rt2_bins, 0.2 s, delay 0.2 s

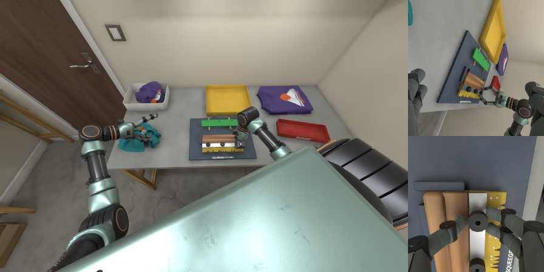R 389 -371 859, 0 0 -100, -94 34 1, 24, tips 0 -21 145, 12 21 146, -12 20 146. L 577 38 1008, 17 -85 -50, 10 -49 86, 126, tips 0 75 145, 12 -74 147, -12 -74 147. Base. Camera 116 -30 1554, 48 -22 -85, -42 -91 0

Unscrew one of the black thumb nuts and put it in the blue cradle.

0 127 128 128 128 129 40 202 128 128 128 128 129 128 128 129 128 128 128 128 128 128 128 0 128 128 128 128 128 128 128 128 128 128 128 128
